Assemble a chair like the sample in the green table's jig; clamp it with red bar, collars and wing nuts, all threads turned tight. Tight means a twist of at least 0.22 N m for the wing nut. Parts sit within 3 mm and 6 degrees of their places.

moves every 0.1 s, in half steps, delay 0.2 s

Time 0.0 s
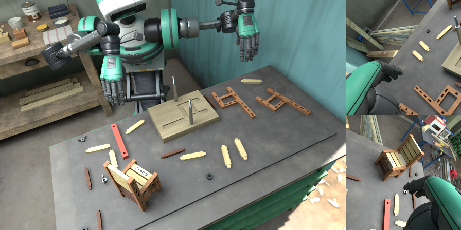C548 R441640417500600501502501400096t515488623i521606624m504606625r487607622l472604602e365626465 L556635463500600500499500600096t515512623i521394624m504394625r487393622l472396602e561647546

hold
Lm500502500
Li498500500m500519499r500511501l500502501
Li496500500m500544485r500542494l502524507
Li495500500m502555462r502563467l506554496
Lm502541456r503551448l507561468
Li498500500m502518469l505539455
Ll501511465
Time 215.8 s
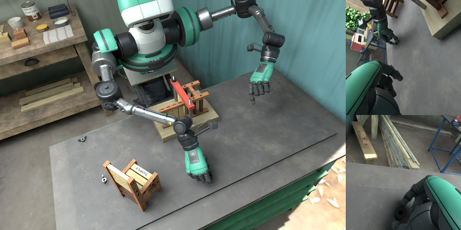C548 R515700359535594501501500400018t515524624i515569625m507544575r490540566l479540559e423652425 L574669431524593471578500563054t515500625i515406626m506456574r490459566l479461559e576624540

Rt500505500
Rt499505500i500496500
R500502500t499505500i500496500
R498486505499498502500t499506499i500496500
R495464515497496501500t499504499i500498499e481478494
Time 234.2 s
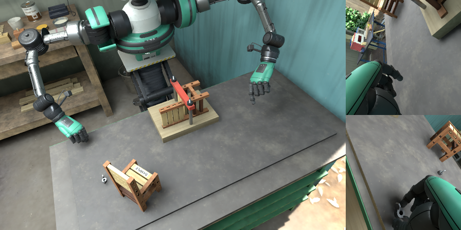C548 R380700411500600500587500450012t515527624i516566625m506544574r490541566l479539559e329624495 L574670431523593471578500563054t515500625i515406626m506456574r490459566l479461559e574605538

Rt500505500i500495500
R500502500t500506500i500495500
R502500501500500500500t500507499i501495500
R507488503t500506498i500496498
R518472508500498500500t501511497i501491497m500500497r500500498l500500498
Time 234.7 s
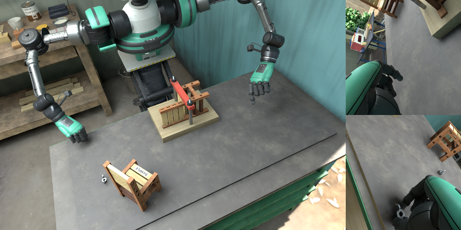C548 R380700411500600500587500450006t515530625i516560626m506544574r490541566l479539559e329624495 L574670431523593471578500563054t515500625i515406626m506456574r490459566l479461559e574605538

R548458519500494500500t501514496i502487495r500500497l501500497
R579452535500490500500m500500497
R600450542500486500500t501514496i502486495m500500497r500500497l501501498
R603450544500486500500t502514496m500500497r500500497l500500498
R603450544500486500500m500500497l500500498e502500477
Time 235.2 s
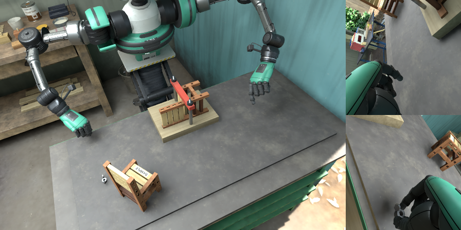C548 R389693415500600500589500454004t515532625i516559625m506544571r490541563l479539557e329623496 L574670430523593471577500563054t515500625i515406626m506456574r490459566l479461559e574605538

R603450544501486498500m500500497r499500497l500500498e506506466
R603448544501484498500
R602452545501484498500m500500497r500501497l500501498
R604446542501486498500
R605448544501486498500m500500497r500501498l500501498
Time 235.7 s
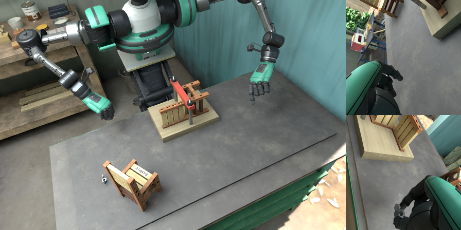C548 R415680426500600500594501465004t515532625i516559625m507544567r490540559l479540554e330623488 L574670431523593471578500563054t515500625i515406626m506456574r490459566l479461559e574605538

R604450546501486498500
R603450544501486498500
R603450544501486498500m500501499r500501499l500501499
R603448544501486498500e568474401
R602448545501486498500e583468406
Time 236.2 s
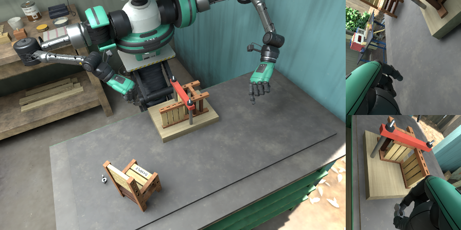C548 R441667437500600500597500477004t515532625i516559625m507544563r490541557l478541552e338621468 L574670431524593471577500563054t515500625i515406626m506456574r490459566l479461559e574605538

R603448544498486499500
R604452546501486498500
R603450544501486498500
R599452544501486498500e608460445
R591458541501486498500
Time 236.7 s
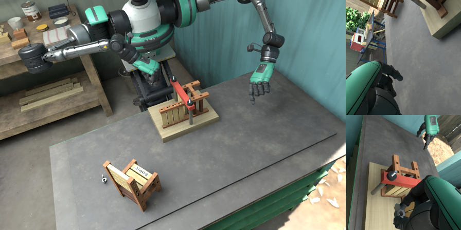C548 R468655448499600500599501489005t515532625i516559625m507545563r490542556l478542551e359614444 L574670431524593471577500563054t515500625i515406626m506456574r490459566l479461559e574605538

R560488529
R527518514
R504524502
hold
hold
